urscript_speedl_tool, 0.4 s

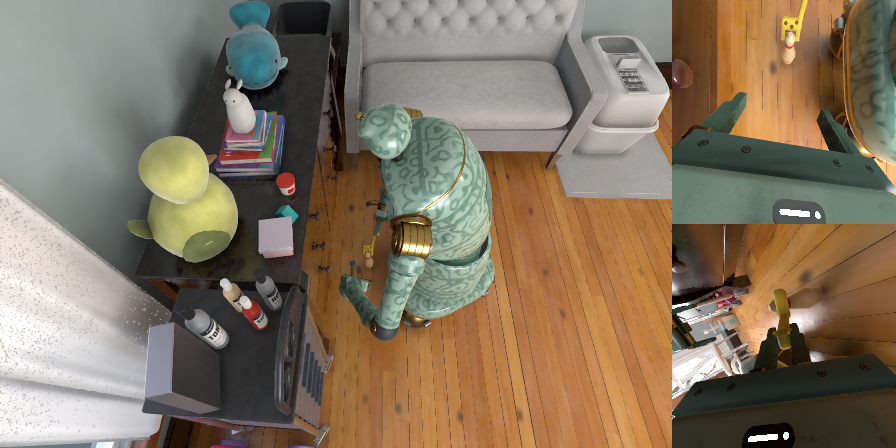R 97 1646 973, -32 59 -74, 20 81 55, 17. L -3 1547 680, 14 83 54, 96 1 -28, 100. Camera 1833, -5 84 53, 100 6 0

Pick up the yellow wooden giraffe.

speedl(in_tool([-0.003, 0.006, 0.004, 0.01, 0.02, -0.03]), a=5) # right
rq_move(255) # right
speedl(in_tool([0.000, 0.000, 0.000, 0.00, 0.00, 0.00]), a=5) # left
rq_move(24) # left
